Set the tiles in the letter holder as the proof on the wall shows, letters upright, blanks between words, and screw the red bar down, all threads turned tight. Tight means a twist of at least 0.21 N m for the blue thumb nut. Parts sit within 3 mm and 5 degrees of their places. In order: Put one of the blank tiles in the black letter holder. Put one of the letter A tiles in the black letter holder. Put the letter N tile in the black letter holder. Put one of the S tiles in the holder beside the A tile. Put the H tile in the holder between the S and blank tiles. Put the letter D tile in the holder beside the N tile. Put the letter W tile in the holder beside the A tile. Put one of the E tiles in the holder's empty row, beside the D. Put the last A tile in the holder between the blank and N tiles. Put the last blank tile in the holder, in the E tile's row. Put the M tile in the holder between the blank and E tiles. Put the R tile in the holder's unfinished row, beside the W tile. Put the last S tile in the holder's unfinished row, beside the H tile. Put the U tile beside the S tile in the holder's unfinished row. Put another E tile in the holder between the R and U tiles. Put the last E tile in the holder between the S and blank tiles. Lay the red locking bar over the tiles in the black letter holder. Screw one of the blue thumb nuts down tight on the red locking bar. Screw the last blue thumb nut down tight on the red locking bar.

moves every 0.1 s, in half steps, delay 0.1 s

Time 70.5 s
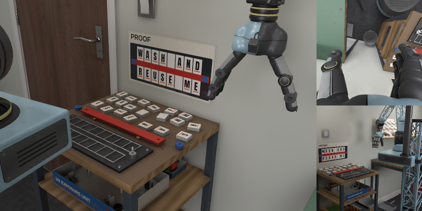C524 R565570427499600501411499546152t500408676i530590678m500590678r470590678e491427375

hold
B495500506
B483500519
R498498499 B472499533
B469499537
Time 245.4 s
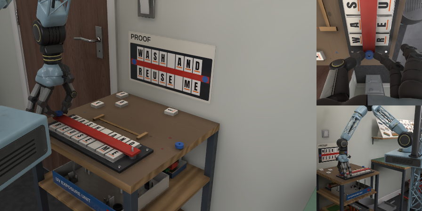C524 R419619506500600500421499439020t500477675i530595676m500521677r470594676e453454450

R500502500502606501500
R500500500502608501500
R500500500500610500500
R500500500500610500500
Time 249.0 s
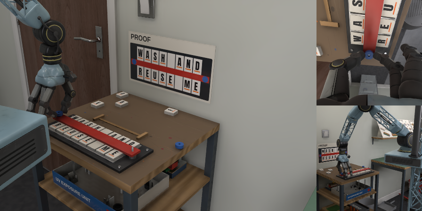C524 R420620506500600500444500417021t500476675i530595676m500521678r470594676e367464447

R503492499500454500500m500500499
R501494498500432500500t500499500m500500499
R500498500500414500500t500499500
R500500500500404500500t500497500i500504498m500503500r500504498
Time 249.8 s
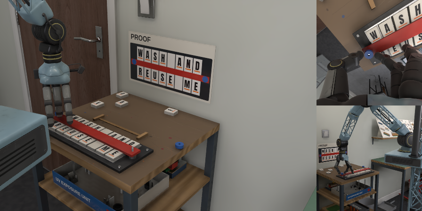C524 R420618506500600500551500414032t500471676i530602672m500526677r470601673e386453447

R500500500497394501500i500516489r500517488
R499500502500394500500i500510492m500501500r500511491
R500498500500392500500i500506494r500507494
R500498500500392500500i500504496
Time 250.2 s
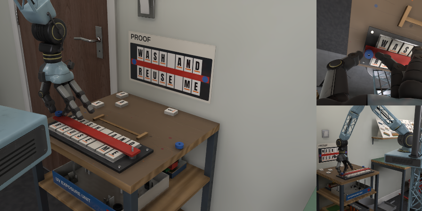C524 R420619506500600500594500466034t500470676i530620661m500527678r470620661e395451448

R500500500499390502500r500502498
R500500500499388502500i500502499
R500500500500386500500r500501499
R498500499500386500500
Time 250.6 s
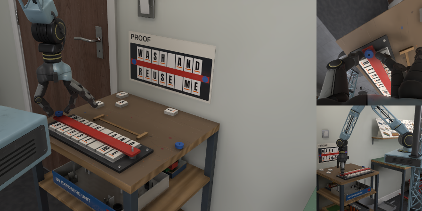C524 R420618506500600500583500556034t500470676i530625656m500528678r470624657e410448449

R498500499498386499500
R500500500498386499500
R501500498499388502500
R501500498499388502500
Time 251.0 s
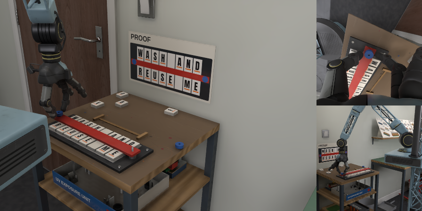C524 R419619506501600500511500599034t500470676i530625657m500528678r470624657e422447449

R503500499498386499500
R500500500498386499500
R500500500498388499500
R503500499499388502500
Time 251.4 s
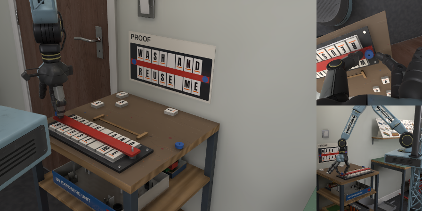C524 R419618506501600500433500574034t500470676i530625657m500528678r470625657e434449449

R501500498499388502500
R500500500500390500500
R500502500498394499500
R500500500498396499500
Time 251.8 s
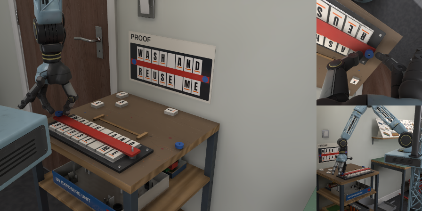C524 R419618506500600500400500500034t500470676i530625657m500528678r470624657e446451449

R503500499500398500500
R503500499500400500500
R500500500498402499500
R500500500497402501500
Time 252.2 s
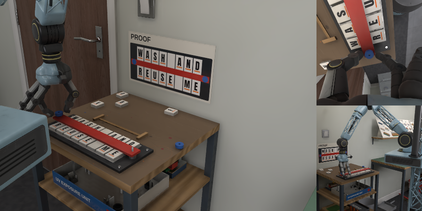C524 R419618506500600500428501431034t500470676i530625657m500528678r470624657e458456449

R500502500499402502500
R502502501500402500500
R500500500500404500500
R500502500500410500500
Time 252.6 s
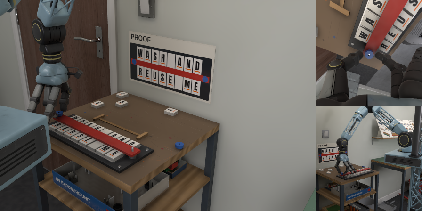C524 R419618506500600500493500400034t500470676i530625657m500528678r470624657e469461449

R501506498500418500500
R500506500498438499500
R500504500500464500500
R500500500500484500500
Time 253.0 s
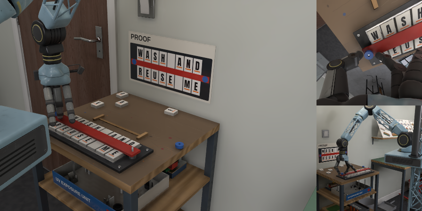C524 R420619506500600500545500411034t500470676i530625657m500528678r470624657e475466449

hold
hold
hold
Rt500503500m500496500
Rt500505500m500495500
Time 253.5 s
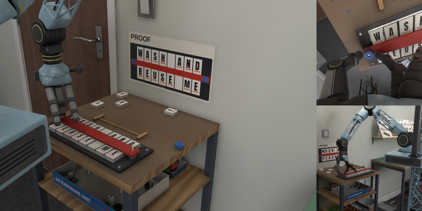C524 R420619506500600500549500413034t500470676i530625657m500528678r470624657e475466449

Rm500495500
R500500500500502500500t500505500m500495500
R500500500500516500500t500499500m500495500
R499500497500532500500t500503499i500499501m500494498r500499502
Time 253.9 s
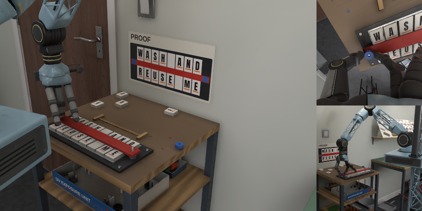C524 R420619506500600500548500412026t500474676i530625657m500523678r470624657e475466449

R499500497500556500500t500508497i500496504m500488495r500496504
R498498499502576501500t500512496i500492507m500484493r500493506
R499498502502588501500i500491507r500493506
R500498500500590500500t500511497i500492506m500485495r500492506
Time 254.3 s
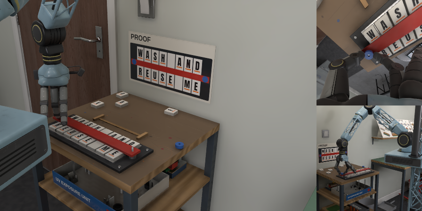C524 R419619506500600500511500401022t500475675i530621661m500520677r470621660e470462449

R500498500500594500500i500492506r500492506
R500498500500596500500i500492505r500492506
R500498500500596500500i500492505r500492505
R500498500500598500500t500511496r500492505
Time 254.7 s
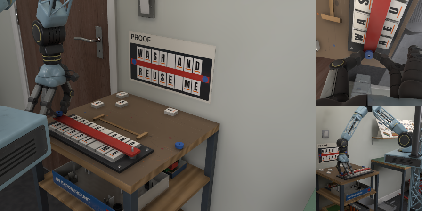C524 R419619506500600500437499422021t500476676i530608670m500520677r470611668e457456450

R500498500503600499500i500493504r500493504
R500498500503602499500m500484494r500493504
R500498500500604500500
R500498500500608500500i500497502r500495502
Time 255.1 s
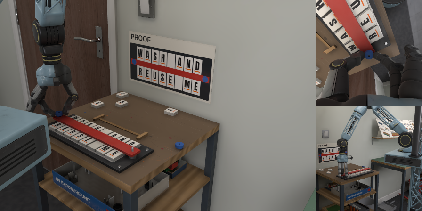C524 R419619506500600500401500486021t500476675i530601674m500520678r470601673e445452450

R500498500500610500500
R500498500500612500500r500497501
R500498500500614500500i500500499r500497501
R500498500501614498500
